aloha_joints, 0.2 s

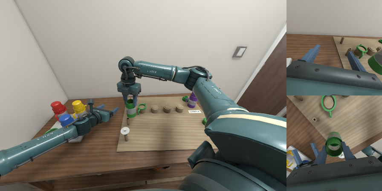R joints 90 47 -81 96 -88 99 106, 482 -229 1006, -1 1 -100, -84 -55 0, 45. L joints 75 12 -100 79 -1 -20 -96, 596 -139 936, 62 -72 -31, -76 -65 -1, 88. Torso joints 388. Base. Head -35 34. Camera 102 -51 1335, 68 -47 -56, -57 -82 0
[1.317, 0.210, -1.743, 1.371, -0.022, -0.343, -1.668, 0.80, 1.578, 0.821, -1.419, 1.681, -1.537, 1.727, 1.857, 0.41, 0.388, 0.000, 0.000, 0.000, -0.607, 0.592]

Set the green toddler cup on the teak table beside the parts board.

[1.186, 0.134, -1.685, 1.243, -0.146, -0.316, -1.664, 0.80, 1.630, 0.672, -1.458, 1.478, -1.532, 1.722, 1.804, 0.32, 0.384, 0.000, 0.000, 0.000, -0.606, 0.592]
